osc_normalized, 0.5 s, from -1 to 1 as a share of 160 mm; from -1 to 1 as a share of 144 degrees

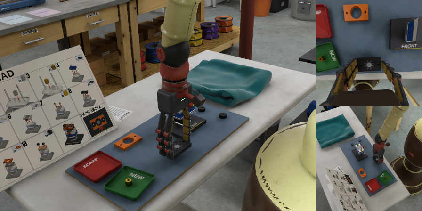R 476 -147 55, 0 0 -100, -11 -99 0, 77. Camera 4 551 631, 53 -70 -47, -81 -58 -6

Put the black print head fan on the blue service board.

[0.001, 0.001, -0.088, 0.000, 0.000, 0.000, -0.08]
